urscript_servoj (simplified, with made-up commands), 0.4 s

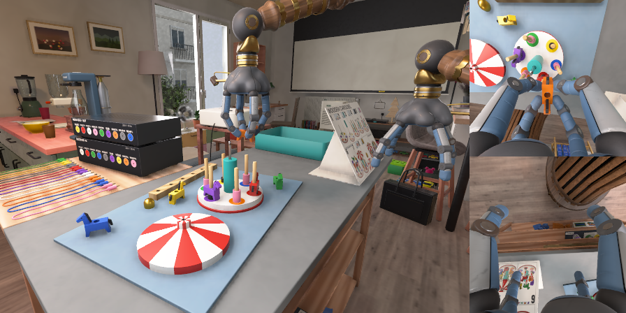R joints 51 -19 -74 118 -20 -111 -74, 407 11 130, 0 0 -100, 0 100 0, 195, tips 0 -110 179, 109 0 179, 0 109 179, -109 0 179. L joints -22 84 118 120 -69 -69 91, 461 493 214, 1 0 -100, 97 25 1, 32, tips 0 26 178, 25 -1 178, 2 -26 178, -24 1 178. Torso joints 548. Base. Camera -259 548 346, 96 -3 -28, -3 -100 0
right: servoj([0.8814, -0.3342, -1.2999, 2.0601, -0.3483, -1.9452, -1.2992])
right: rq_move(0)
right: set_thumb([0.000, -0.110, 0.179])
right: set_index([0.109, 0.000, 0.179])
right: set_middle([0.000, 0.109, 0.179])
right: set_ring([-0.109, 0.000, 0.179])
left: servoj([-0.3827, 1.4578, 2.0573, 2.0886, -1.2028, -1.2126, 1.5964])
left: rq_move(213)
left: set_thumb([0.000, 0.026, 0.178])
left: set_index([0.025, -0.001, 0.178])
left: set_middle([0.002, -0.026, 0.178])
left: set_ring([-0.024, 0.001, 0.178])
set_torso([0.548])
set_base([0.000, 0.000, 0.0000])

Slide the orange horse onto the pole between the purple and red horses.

right: servoj([0.8806, -0.3344, -1.2983, 2.0580, -0.3482, -1.9426, -1.2990])
left: servoj([-0.2773, 1.5384, 2.0687, 2.2172, -1.2231, -1.1976, 1.9614])
left: rq_move(233)
left: set_thumb([0.000, 0.021, 0.176])
left: set_index([0.018, 0.004, 0.175])
left: set_middle([-0.003, -0.020, 0.175])
left: set_ring([-0.019, -0.004, 0.175])
set_base([0.000, 0.000, 0.0003])
